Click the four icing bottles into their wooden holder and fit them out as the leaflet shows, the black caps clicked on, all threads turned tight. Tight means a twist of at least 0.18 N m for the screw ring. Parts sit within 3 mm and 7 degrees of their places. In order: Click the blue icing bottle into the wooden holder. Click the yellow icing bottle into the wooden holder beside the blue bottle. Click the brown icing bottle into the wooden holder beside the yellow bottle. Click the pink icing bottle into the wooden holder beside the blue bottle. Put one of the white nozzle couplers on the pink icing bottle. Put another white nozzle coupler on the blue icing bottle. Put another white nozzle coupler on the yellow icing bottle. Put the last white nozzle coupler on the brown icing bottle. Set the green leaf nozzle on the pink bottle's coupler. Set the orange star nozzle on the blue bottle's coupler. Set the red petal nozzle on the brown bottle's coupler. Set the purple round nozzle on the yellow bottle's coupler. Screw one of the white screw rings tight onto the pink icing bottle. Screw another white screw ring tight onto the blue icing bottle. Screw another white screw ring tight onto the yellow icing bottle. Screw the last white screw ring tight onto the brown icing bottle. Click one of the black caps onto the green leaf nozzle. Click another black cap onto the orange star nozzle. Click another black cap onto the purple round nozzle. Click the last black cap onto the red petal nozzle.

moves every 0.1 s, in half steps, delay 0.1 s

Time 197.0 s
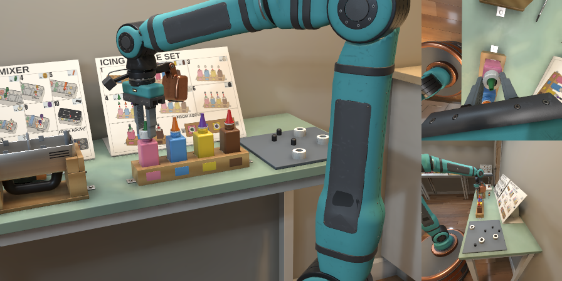C518 R455598568500600500439500580035

R501500501500646500500
R501500501500630500500
R503500500500608500500
R501500499500570500500
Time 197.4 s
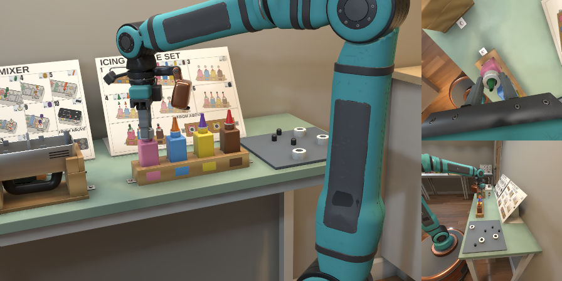C518 R455598568500600500512500599035

hold
hold
R501500499500504500500
hold
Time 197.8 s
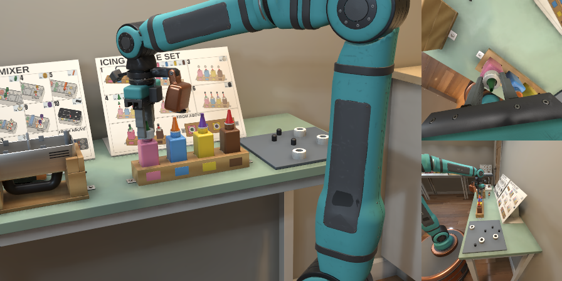C518 R455598568500600500534500594035

hold
hold
R501500499500500500510
R501500499500500500509
hold
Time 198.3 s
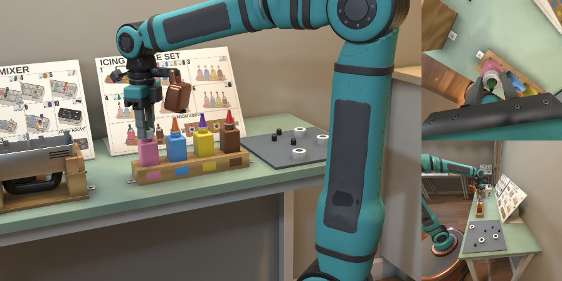C518 R455598568500600500535500594045

hold
R503496500500486500500
R503496500500460500500
R503496500500426500500
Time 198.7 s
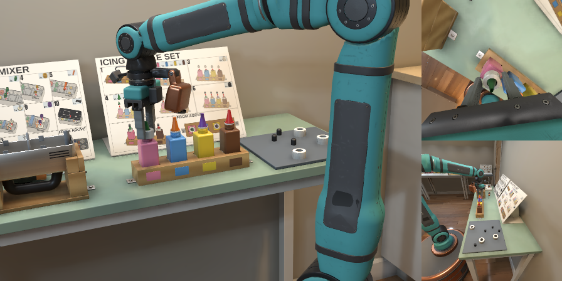C518 R455598568500600500532500595044

R501496499500392500500
R501498499500370500500
R501498499500358500500
R501498499500354500500
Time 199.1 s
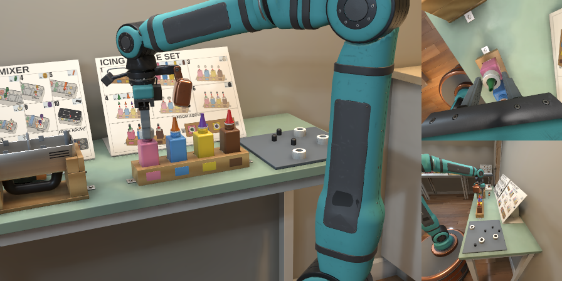C518 R455598568500600500466500594044

R501498499500352500500
R501498499500352500500
R501498499500350500500
R503498500500352500500
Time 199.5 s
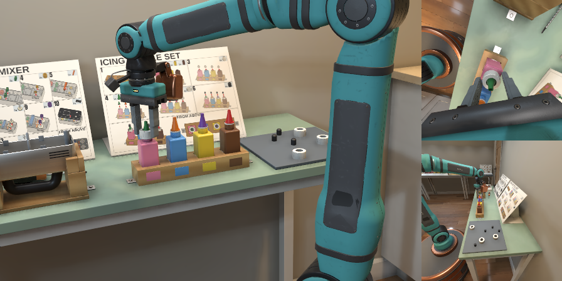C518 R455598568501600500413501549044

R503498500500352500500
R503498500499352501500
R501498499499352501500
R501498499499352501500
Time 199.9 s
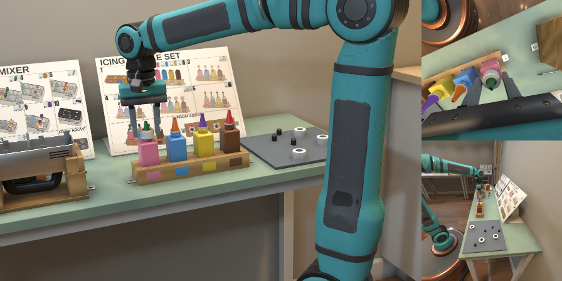C518 R455598568501600500409501459044

R501498499501352501500
R501498499501352501500
R501498499500352500500
R503496500500352500500
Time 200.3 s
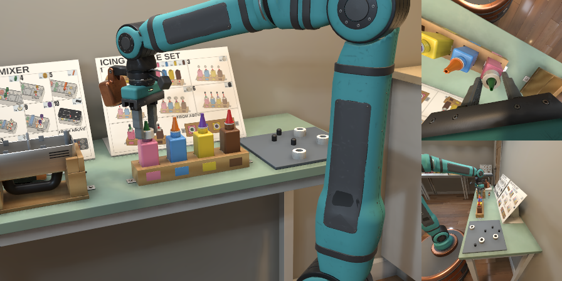C518 R455598568500600501458501409044

R503498500500352500500
R503498500499352501500
R501498499499352501500
R500498500499352499500
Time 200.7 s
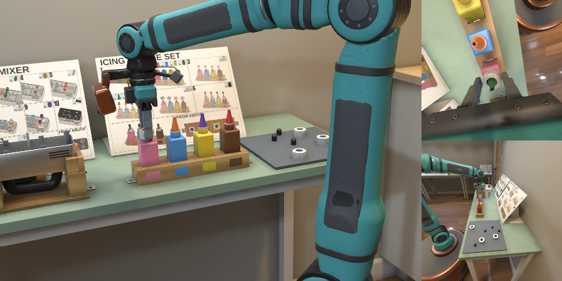C518 R456598568500600500547500412044

R500496500500350500500
R501498499500362500500
R501498499500380500500
R501498499500414500460
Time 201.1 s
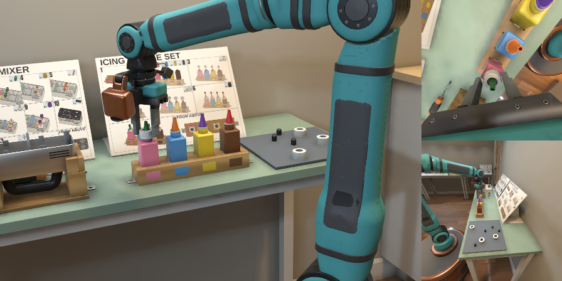C518 R455598568499600500593501462044

R501498499500448500460
R501498499500478500462
hold
R500498500500514500500
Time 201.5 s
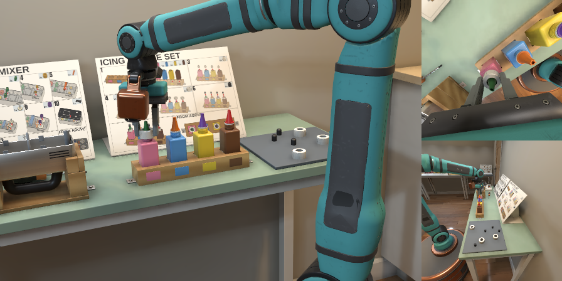C518 R456598568500600500600500492035

R500498500500540500500
R500498500500574500500
R500498500500608500500
R500498500500632500500
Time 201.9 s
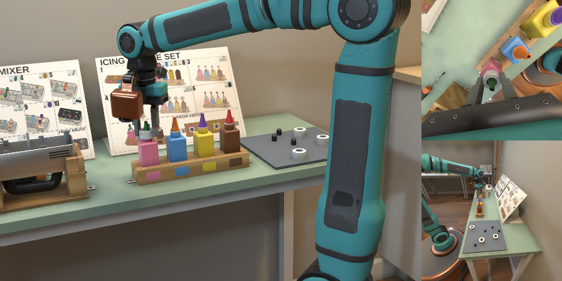C518 R456598568500600500595500470035

R500498500500646500500
R500498500500650500500
R500498500500650500500
R500498500500650500500
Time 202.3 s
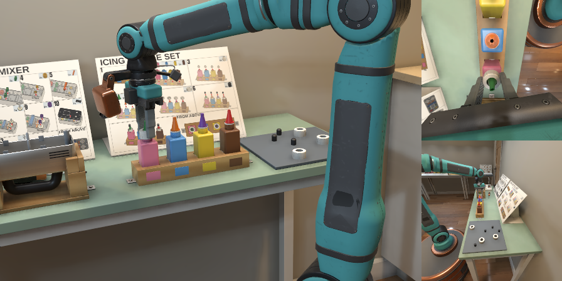C518 R456598568500600500547500412035

R500498500500650500500
R500498500500650500500
R500498500500650500500
R500498500500652500500
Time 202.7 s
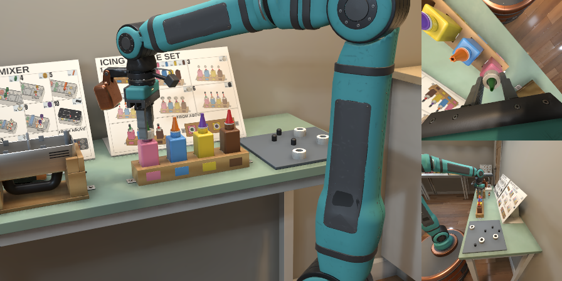C518 R456598568500600500458500409035

R500498500500652500500
R500498500501652501500
R500498500501650501500
R500498500501650501500
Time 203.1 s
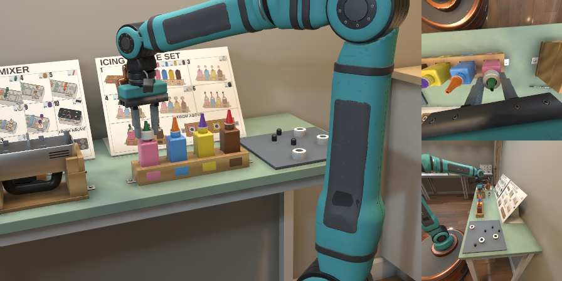C518 R456598568500600500405500469035

R500498500500650500500
R500498500500650500500
R500500500500650500500
R500500500501650501500
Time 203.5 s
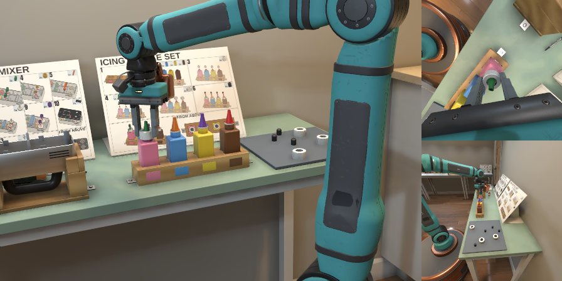C518 R456598568500600499412501548035

R500500500501652501500
R500500500501652499500
R500500500500652500500
R500500500500640500500
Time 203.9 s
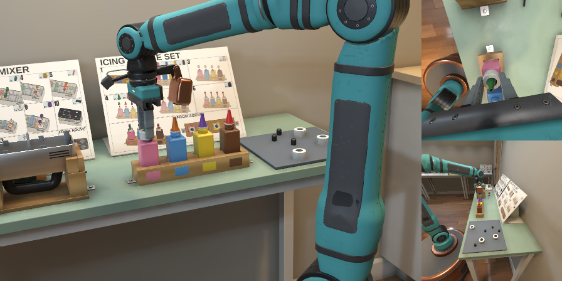C518 R456599568500600499476501597035

R500500500500622500500
R500498500500590500500
hold
R500498500500524500500
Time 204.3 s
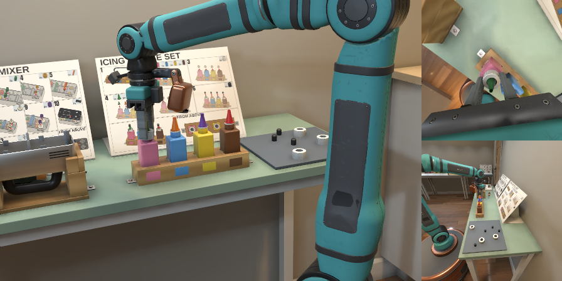C518 R456599568500600499529501596035

hold
hold
hold
R500498500501502499510
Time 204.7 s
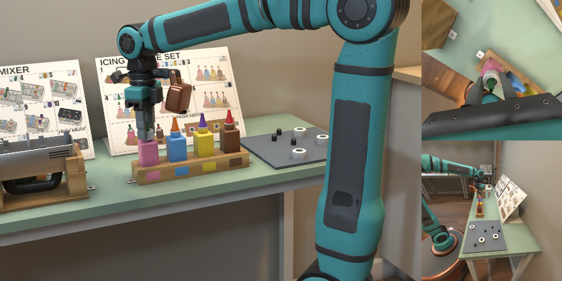C518 R456599568500600499534501594035

R500498500501502499509
hold
hold
R503498497500496500500
R501498499500474500500
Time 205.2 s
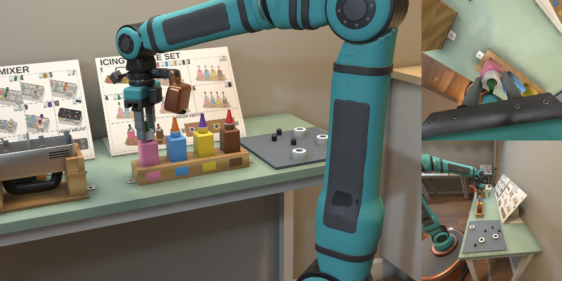C518 R455599568501600500535500594044

R501498499500446500500
R501498499499408501500
R503498500499380501500
R503498500500362500500
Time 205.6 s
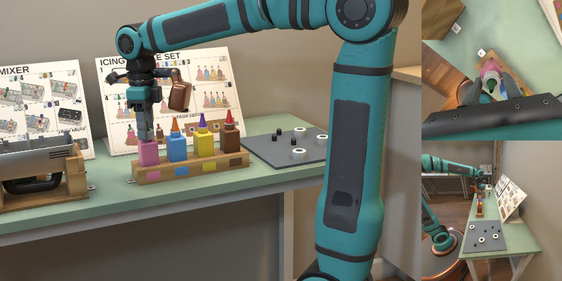C518 R455599568501600500512500599044

R503498500501356501500
R501498499501352501500
R501498499500352500500
R501496499500352500500
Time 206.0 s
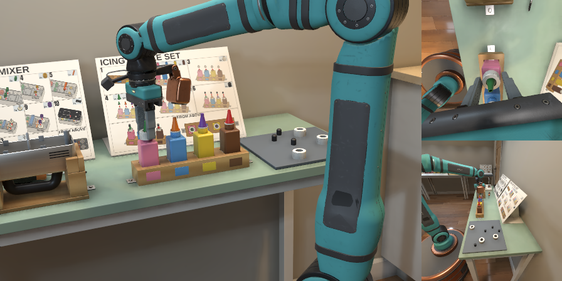C518 R455599568500600500439500579044

R501496499500352500500
R501498499500352500500
R501498499501352501500
R501498499499352501500
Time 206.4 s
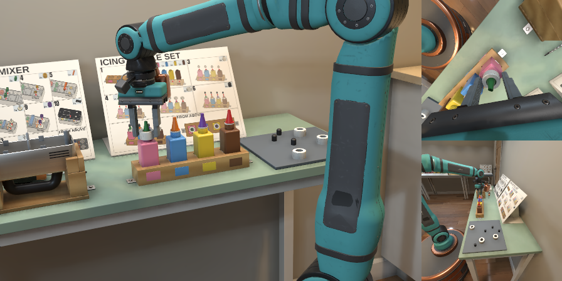C518 R455599568501600500400501499044

R503498500499352501500
R503498500499352501500
R503498500500352500500
R501498499501354501500
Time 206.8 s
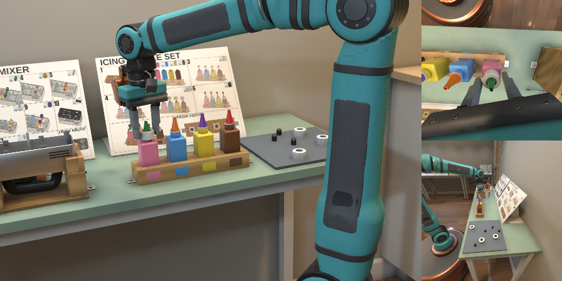C518 R455599568500600500432500427044

R501498499500354500500
R501498499499352501500
R501498499499352501500
R503496500499352501500
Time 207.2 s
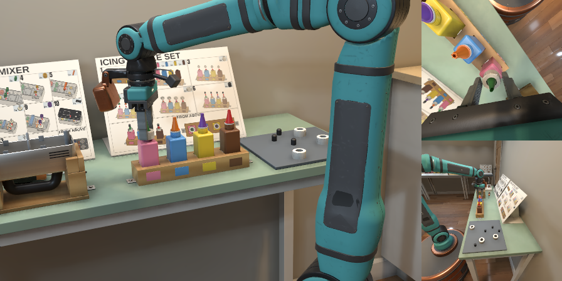C518 R455599568500600500496500400044

R501496499500352500500
R501498499500352500500
R500498500500356500500
R500498500500372500500
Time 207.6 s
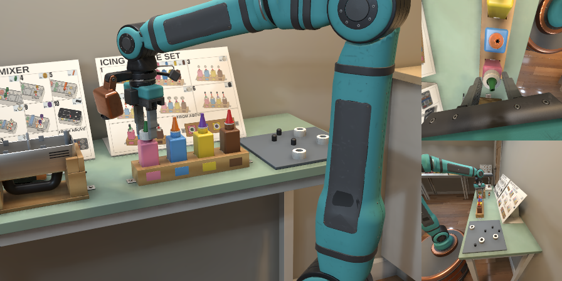C518 R455598568500600500571500429044

R503498500500396500460
R501498499500432500460
R501498499500464500462
R500498500
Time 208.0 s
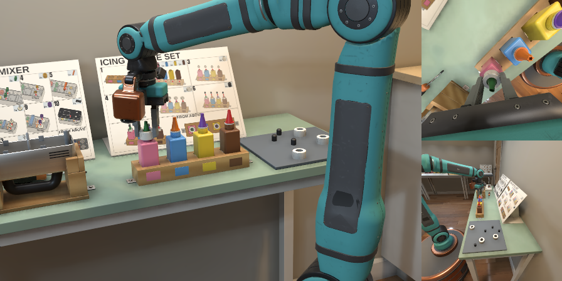C518 R456599568500600500599500487035

R500498500500502500500
R500498500500526500500
R500498500500556500500
R500498500500594500500
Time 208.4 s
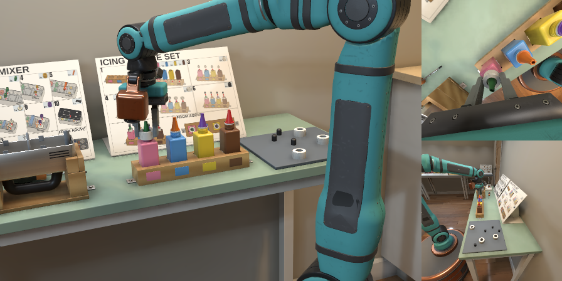C518 R456599568500600500599500488034

R500498500500622500500
R500500500500640500500
R500500500500648500500
R500500500500650500500
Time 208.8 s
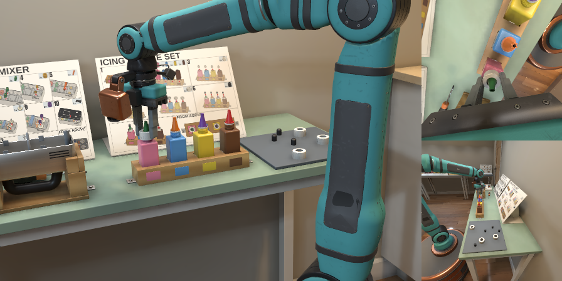C518 R455599568500600500577500436034

R500500500500652500500
R500500500500650500500
R500500500500650500500
R501500499500650500500
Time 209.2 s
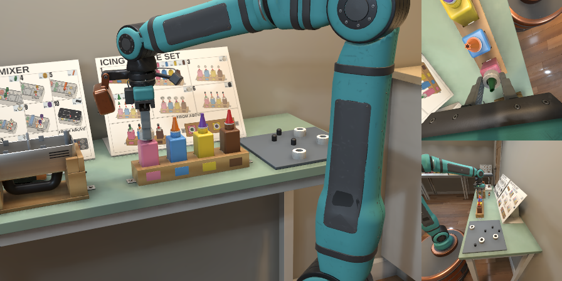C518 R455599568500600500496500400034

R501500499500652500500
R501500499501652501500
R501500499501650501500
R501500499501650501500
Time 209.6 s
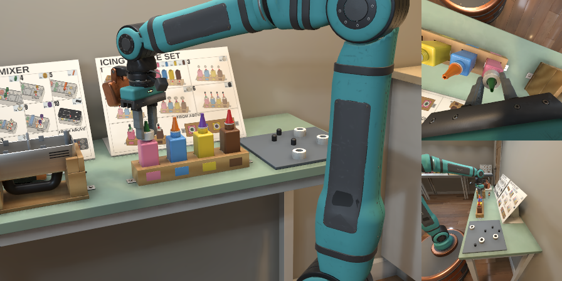C518 R456599568500600500431500428034

R500500500500648500500
R500500500500650500500
R500500500500648500500
R500500500500648500500
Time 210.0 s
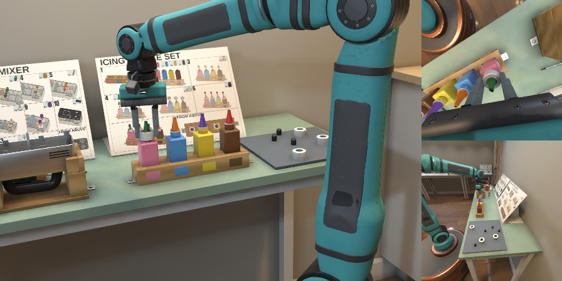C518 R456599568500600500400500502034

R500500500500648500500
R500500500500648500500
R500500500500648500500
R500500500500648500500
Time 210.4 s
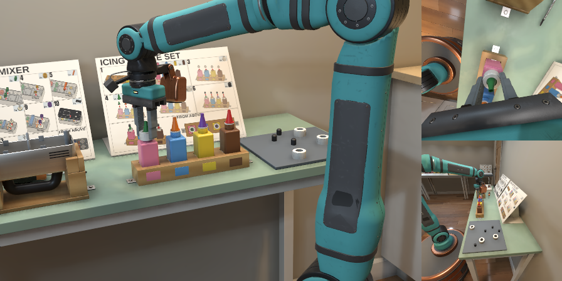C518 R456599568500600500433501574034

R500500500500646500500
R500500500500630500500
R500500500500606500500
R500500500500568500500
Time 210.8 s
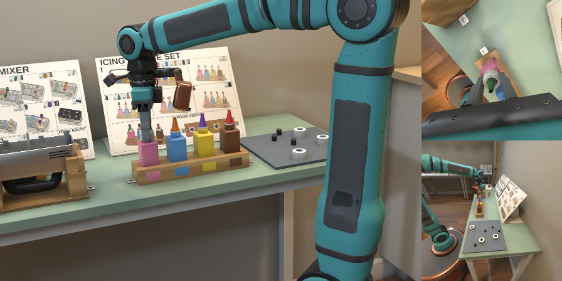C518 R456599568500600499514501599034

R500500500500536500500
hold
hold
hold
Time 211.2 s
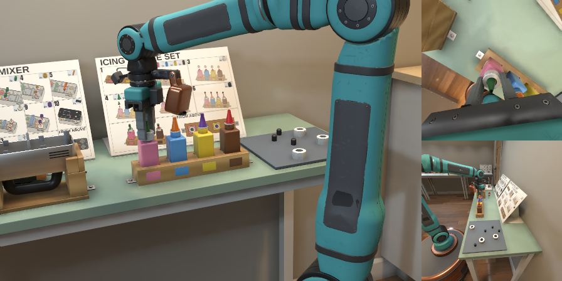C518 R456599568500600499536501593034

hold
R500500500500500500510
hold
hold
hold
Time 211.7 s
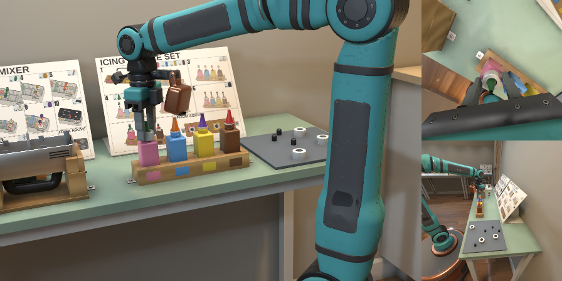C518 R455599568500600499537501593044

R503496497500484500500
R501496499500460500500
R501496499500424500500
R501496499501392501500
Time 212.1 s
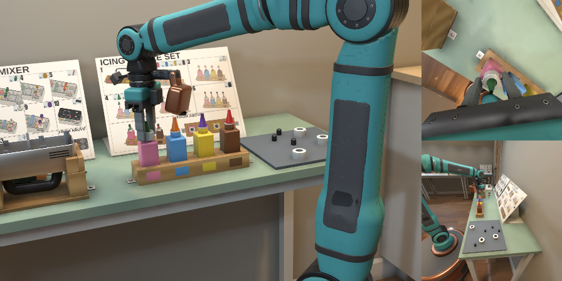C518 R455599568500600499526501597044

R501498499501368501500
R501498499501358501500
R503498500500352500500
R503498500500352500500
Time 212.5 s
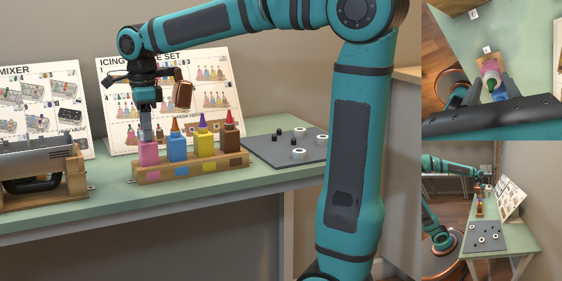C518 R455599568500600500467500594044

R503498500500352500500
R501498499501352501500
R501498499501352501500
R501498499501350501500
